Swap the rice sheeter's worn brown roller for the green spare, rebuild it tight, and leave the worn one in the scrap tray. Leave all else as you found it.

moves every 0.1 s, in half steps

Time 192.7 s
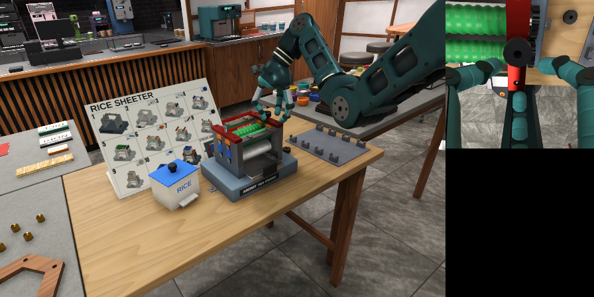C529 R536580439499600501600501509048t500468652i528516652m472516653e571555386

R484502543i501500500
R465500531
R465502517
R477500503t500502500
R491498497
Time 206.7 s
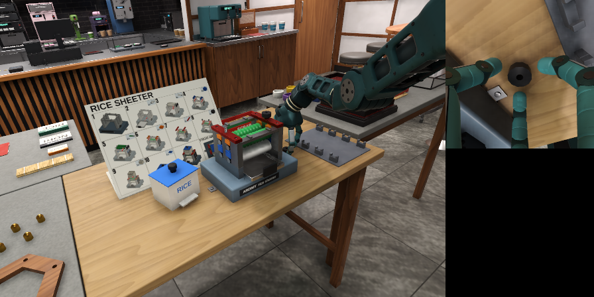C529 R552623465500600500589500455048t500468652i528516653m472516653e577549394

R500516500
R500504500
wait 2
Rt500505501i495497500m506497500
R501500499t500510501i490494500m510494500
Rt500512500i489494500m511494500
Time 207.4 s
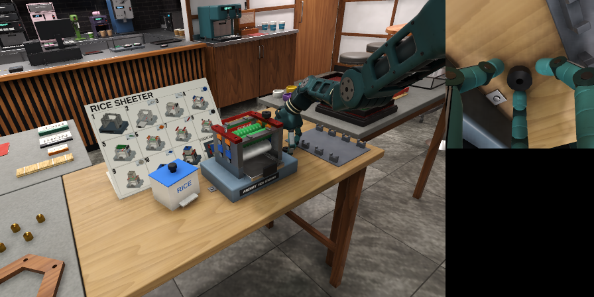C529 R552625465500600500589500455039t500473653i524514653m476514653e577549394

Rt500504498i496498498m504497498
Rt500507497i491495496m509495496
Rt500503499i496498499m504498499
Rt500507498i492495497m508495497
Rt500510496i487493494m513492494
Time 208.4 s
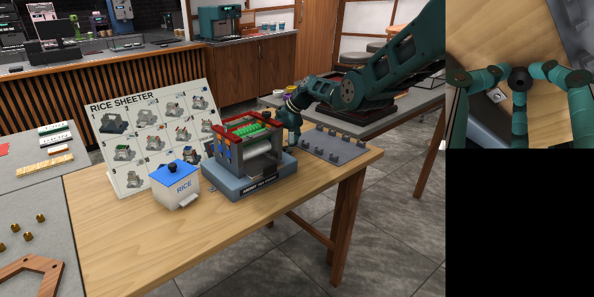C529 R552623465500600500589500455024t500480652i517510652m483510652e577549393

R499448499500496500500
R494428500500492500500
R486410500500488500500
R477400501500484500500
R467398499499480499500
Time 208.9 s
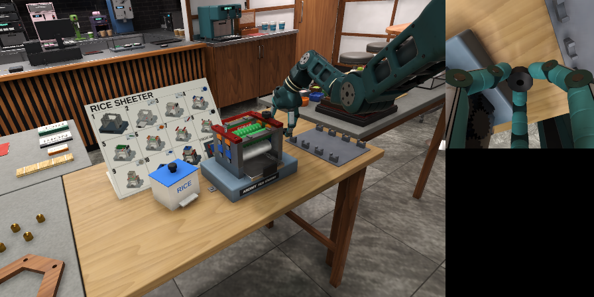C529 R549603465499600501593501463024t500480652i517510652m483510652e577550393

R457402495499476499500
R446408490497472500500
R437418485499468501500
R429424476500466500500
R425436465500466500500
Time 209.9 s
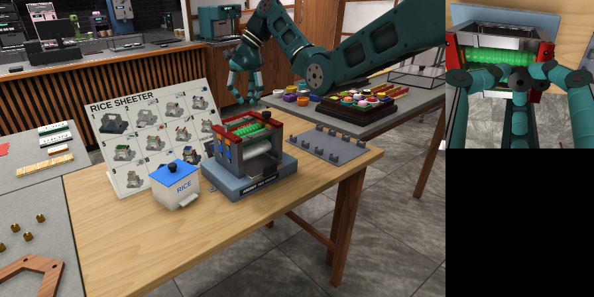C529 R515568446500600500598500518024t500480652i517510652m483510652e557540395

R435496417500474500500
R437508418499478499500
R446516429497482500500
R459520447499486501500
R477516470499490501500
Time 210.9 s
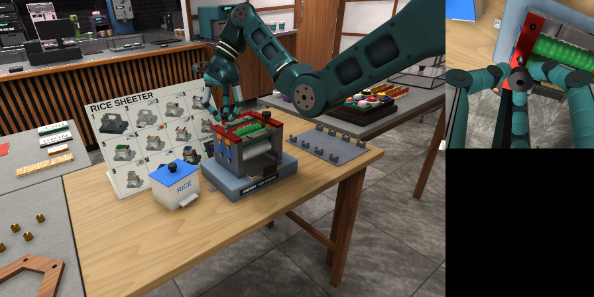C529 R499571424500600499592500538024t500480652i517510652m483510652e548546385

R497514503499500499500i486493494m515492493
R499528504497500500500i486493494m515492493
R500530503i486494494m515492493
R500526500t500511495i486494493m515492492
R500522500i486494493m515492492
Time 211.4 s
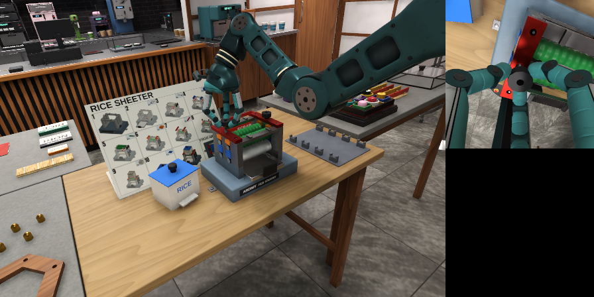C529 R498577425500600498592501538023t500480652i517510652m483510652e549547384

R500518500i486494493m515492492
R500512500i486494494m514493493
Ri486494494m515493493
Ri486494494m515492493
Ri486494494m515492493
Rt500508497i490495496m511494495
Rt500503499i496498499m504498499
Rt500499500i501500500m499500500
Rt500499500
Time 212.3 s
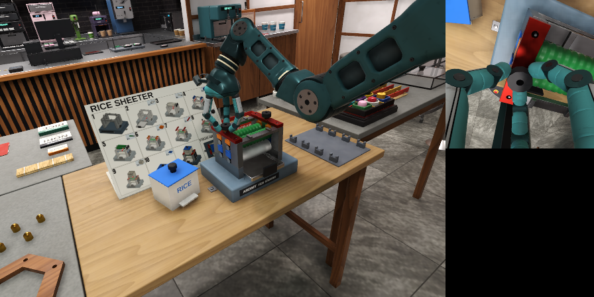C529 R498579425500600498592501538025t500479652i518510652m482510653e550548383

Rt500498500i502501500m499501500
Rt500498500i502501500m498501500
Rt500494500i505503500m495503500
Rt500491500i508505500m491505500
hold
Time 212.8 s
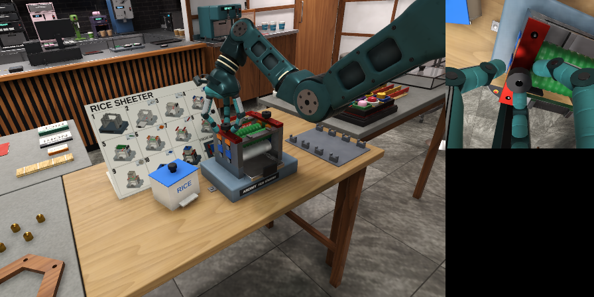C529 R498580425500600498592501538041t500471653i524514652m475514653e550548383

Ri505503500
Rt500498500
hold
R501500501
R514498505
R529496513
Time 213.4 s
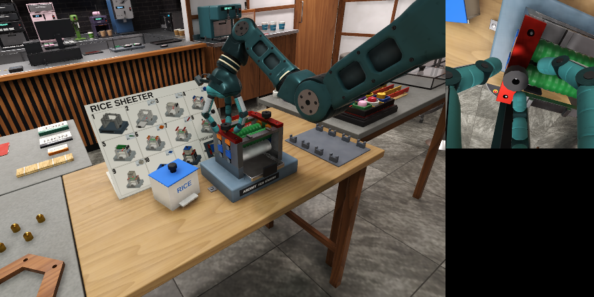C529 R499580425500600498592501538048t500468653i528516652m472516653e550549383

R530498529
R517498541
R481500537t500506499
R450502521t500508498
R453500489
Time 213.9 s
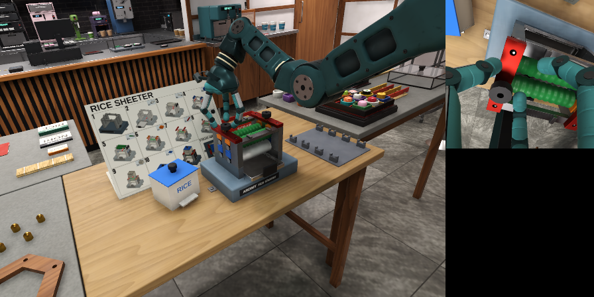C529 R496579433500600498592501538048t500468652i528516652m471516653e549543388

R471500464t500501500
R471500458t500499500m501499499
R459500461m505497498
R476500453t500499500m509495498
R507502443m510494498
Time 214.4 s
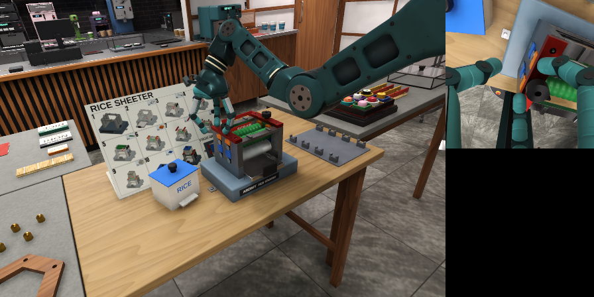C529 R491579421500600499592501538048t500468652i528516652m471517652e545546383

R534502467m504498499
R547500497m500500501
R552500494m498501501
R552500483497502497500
R550500503i491495498
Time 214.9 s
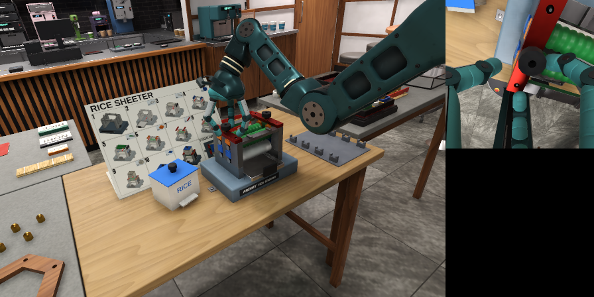C529 R501579419500600498592501538053t500468652i534520654m472516653e552553379

R543500536i490494498
R513500548i497498499
R481502543i501500500
R480500547t500501500
R490502554
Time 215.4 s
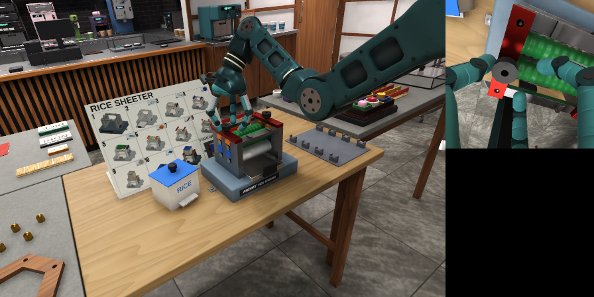C529 R503579428500600498592501539053t500460654i527516652m472516653e552548385

R474502547t500509499
R451500525t500510498
R454498487t500504499
R471498461t500499500
R471500458
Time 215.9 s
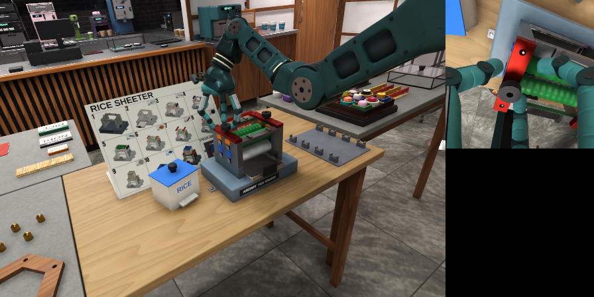C529 R496579430501600498593500538049t500469652i528516652m468518654e547543387

R458500463m504498499
R476502453m508495498
R507502443m509495497
R534502467m504498499
R545498496m501500500
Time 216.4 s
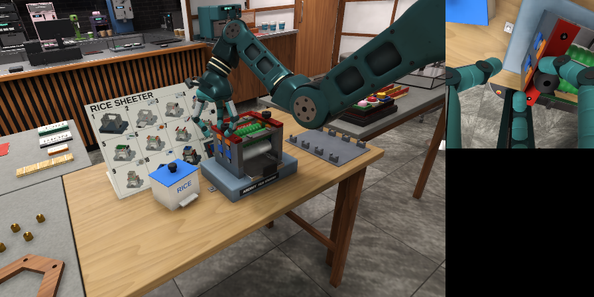C529 R494579419499600499592501539050t500468652i532518653m473515652e548550380

R552500494m499501501
R552502483i494496499
R551502504i491495498
R543500536i490494498
R513500548i497498499
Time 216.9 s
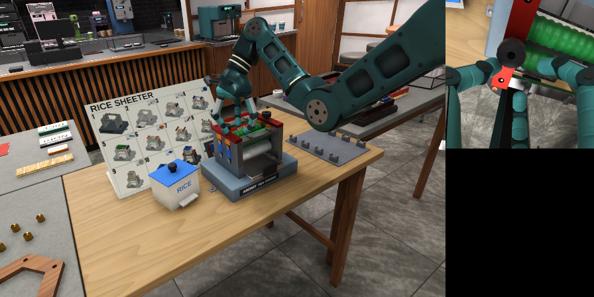C529 R506580422500600498592501538047t500468652i527516652m472516653e554553381

R481502543i500500501
R480500547i502501501
R490502554t500506499
R474502547t500509498
R451500525t500510498
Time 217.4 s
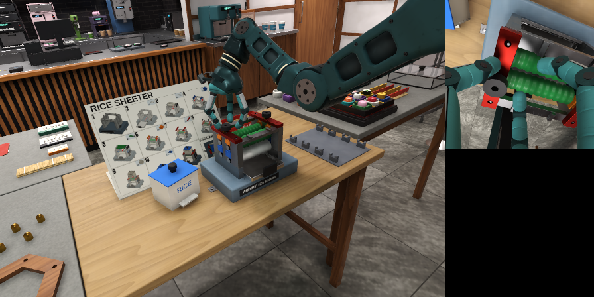C529 R501580432500600497592501538049t500466653i528516653m472516653e551544388

R454498487t500504499
R469498460t500499500
R471500458
R458500463m504498499
R476502453m508495498
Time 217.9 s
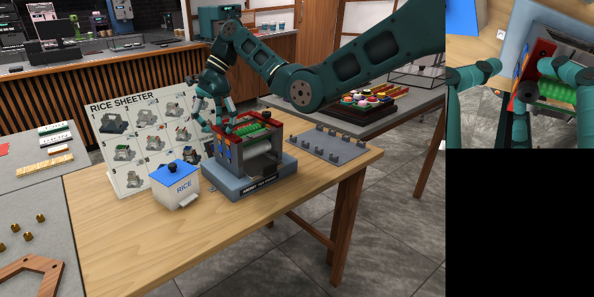C529 R491580425500600498592500538052t500468652i528516653m467519654e546544385

R507502443m509495498
R534502467m504498499
R547498497m501500500
R554500496m499501500
R552500483i494496498
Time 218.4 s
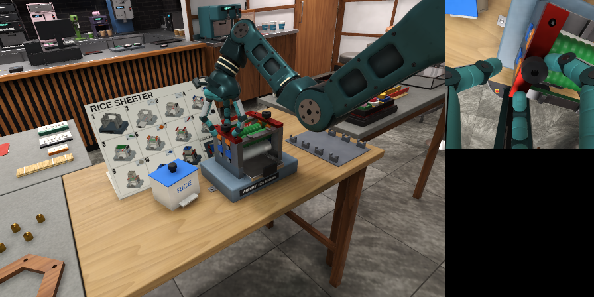C529 R500580419500600499592501538053t500468652i535520654m473516652e550552380

R550500503i491495497
R543500536i491495497
R513502548i497498499
R481502543i501500501
R479500549
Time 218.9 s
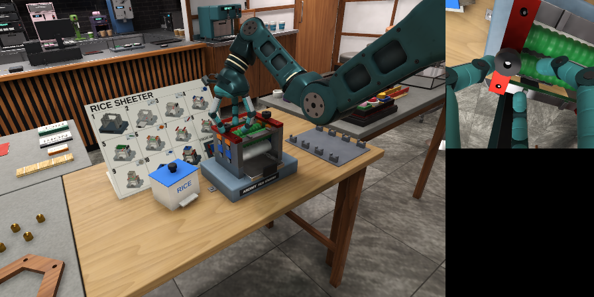C529 R504580425500600497592501539051t500461653i527516652m472516652e553550383

R489502555
R474502547t500509499
R451500525t500510498
R454498487t500504499
R471498458t500499500
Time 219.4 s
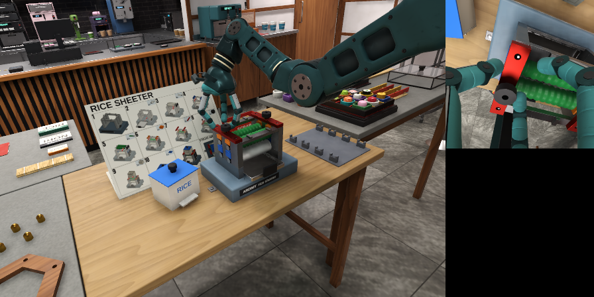C529 R496580432501600498593500538048t500470652i528516652m471517652e547542388

R471500458
R458500463
R478502454m508496499
R507502443m509495498
R534502467m504498499
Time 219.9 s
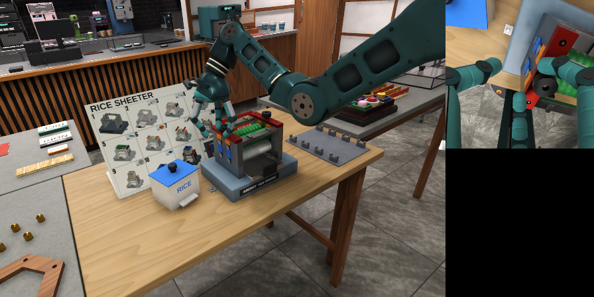C529 R493580419500600498592500538048t500468652i528516653m473516652e547549380

R545498496m501500500
R552500494m499501500
R552502483
R551502504i491495498
R543500536i490494497
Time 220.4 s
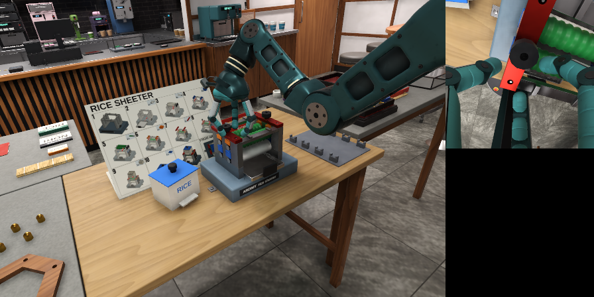C529 R505580420500600498592501538048t500468652i528516653m472516652e553554379

R508500546i497498499
R473502535i501500500
R457500520
R462500505t500504499
R477500498
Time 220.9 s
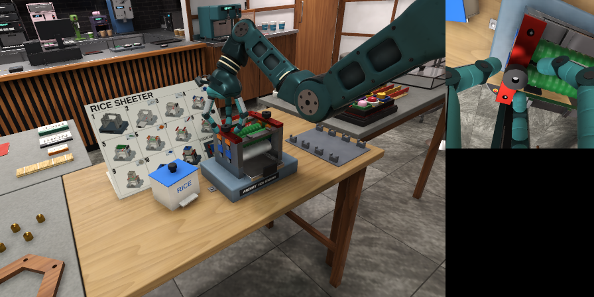C529 R499580425501600498592500538048t500467652i527516652m472516652e550549383

R493498496t500501500
hold
hold
R513500507
R524502515
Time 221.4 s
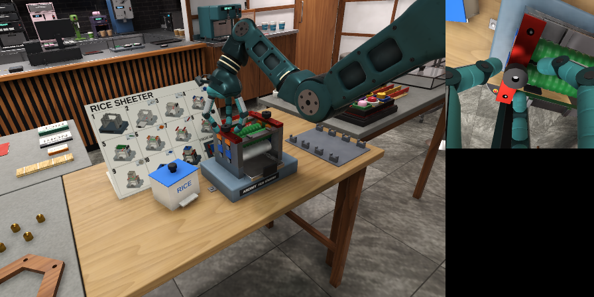C529 R500580425500600498592500538048t500468652i528516652m472516652e550549383

R525500526
R514500535
R483500533
R455500518t500506498
R459500491t500503499
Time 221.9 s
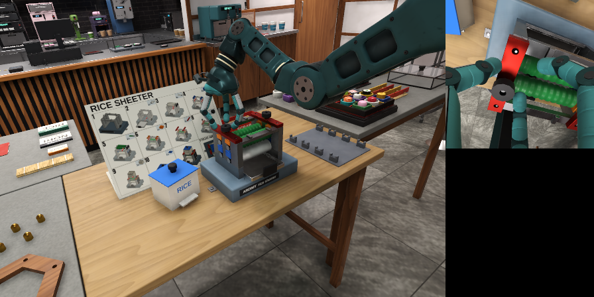C529 R497580432500600498592500538048t500468652i528516652m472516652e549543388

R476500467
R474500464t500499500
R465500467m504498500
R481502460m506496499
R507502452m508496499
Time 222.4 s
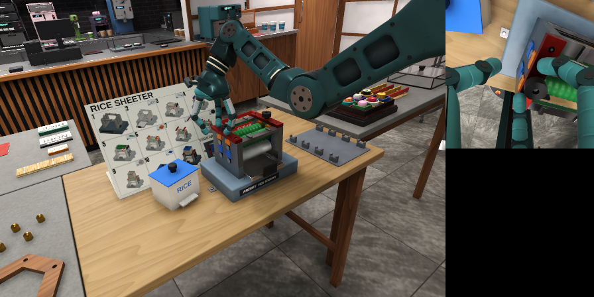C529 R492580422500600498592500538049t500467652i528516652m471517653e546546383

R530502471m503498499
R540498496m501500500
R547502494m499501500
R545502485i495497499
R541500503i493496499
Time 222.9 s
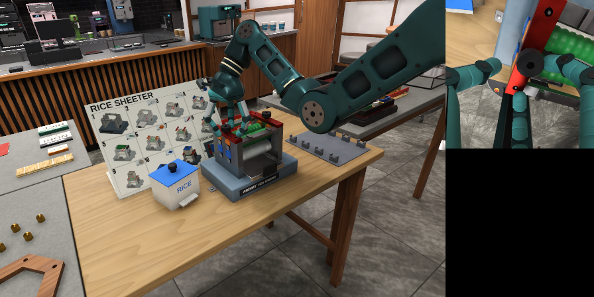C529 R502580419500600498592501538050t500467652i531518653m472516652e552553379

R536500532
R508500541i497499499
R481500534i501500500
R480500539
R491500541t500505499
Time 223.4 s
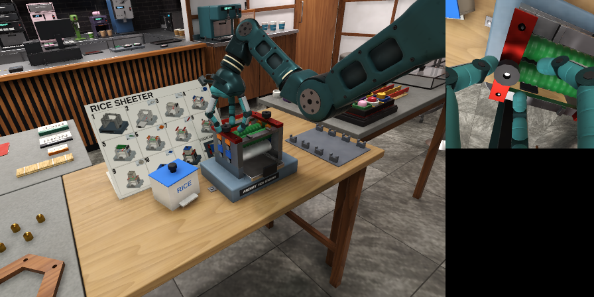C529 R502580428500600498592501539051t500463653i527516652m472516652e552549384

R478500532
R461500515t500507499
R464498491t500503500
R479500472t500500501
R477500470t500498501
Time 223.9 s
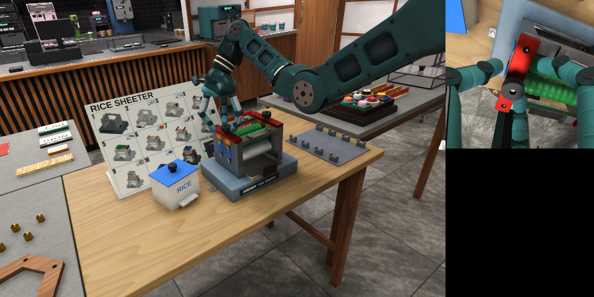C529 R496580428501600498592500538049t500469653i528516652m469518653e548545386

R471500472
R483500465t500499500m505497499
R506502456m506497499
R526502472
R534500496m501500500
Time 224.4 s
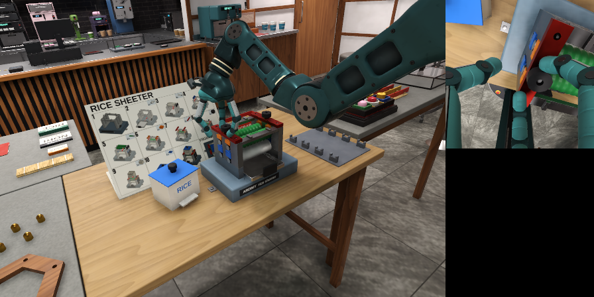C529 R495580420500600499592501538050t500468653i531518653m473516652e548550380

R540500496m499500500
R539500488i496498499
R538500503i495497499
R532500530i494497499
R508500538i498499500
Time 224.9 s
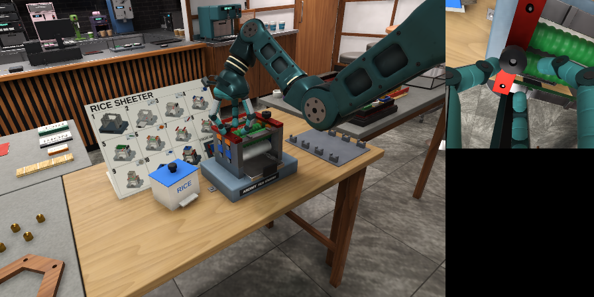C529 R505580423500600498592501538048t500466653i527516652m472516652e553552381

R484502529
R469500515
R469500504t500503499i501500500
R480502498
hold
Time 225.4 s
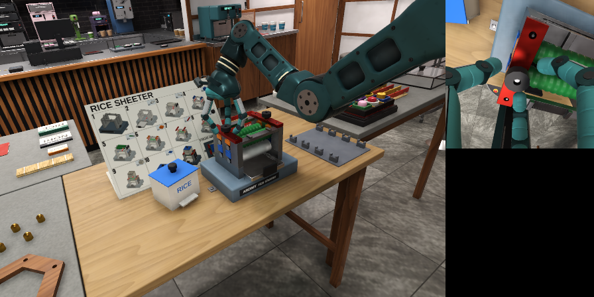C529 R499581425501600498592500538048t500468652i528516653m472516652e550549383

R498498496
R500498497
Rt500502500i497499500m502499500
R499500501t500508500i493496500m507496500
Rt500512500i490494500m510494500
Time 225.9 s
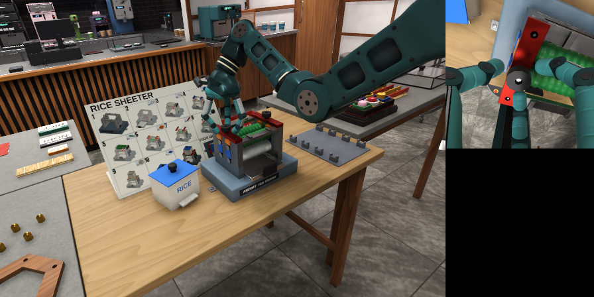C529 R499581425500600498592500538043t500471652i525515653m474515652e550549383

Rt500509500i493496500m508496500
Rt500507497i490494496m509495496
Rt500515493i479488489m520489489
Rt500524487i470483480m529483480
Rt500525486i469482478m530483479
Ri471483478
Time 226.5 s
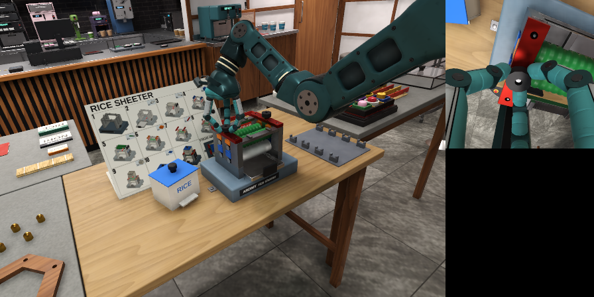C529 R499581425500600498593500538022t500480651i516509651m484509651e550549383

Ri471483479
R500496500500502500500
R500496500500516500500
R500496500500530500500
R500496500501538501500
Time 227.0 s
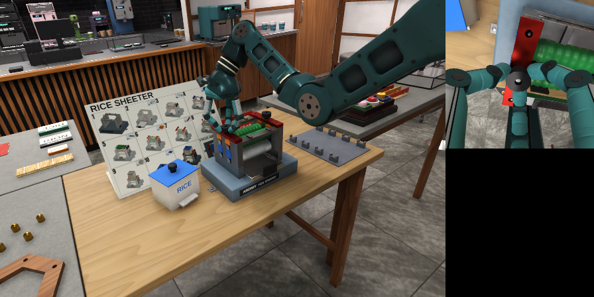C529 R499581425500600498597500524022t500480651i516509651m484509651e550550382

R499496499503540500500
R499496499501538499500
R500496500500538500500
R500496500500540500500
R500496500501540499500
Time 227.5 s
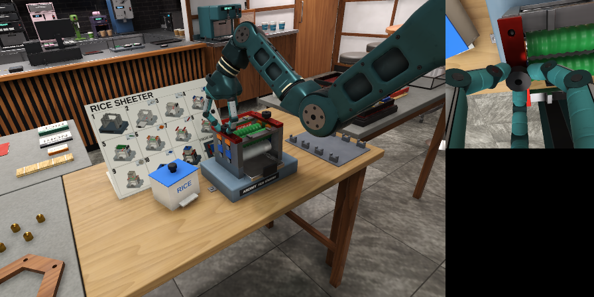C529 R499581425500600498599500488022t500480651i516509651m484509651e551554378

R500496500501540499500m528482480
R499496501501540501500m528482480
R499496501501540501500i472483479m528482480
R499496501501540499500i472483479m528482479
R499498501501540499500i472483479m528482479
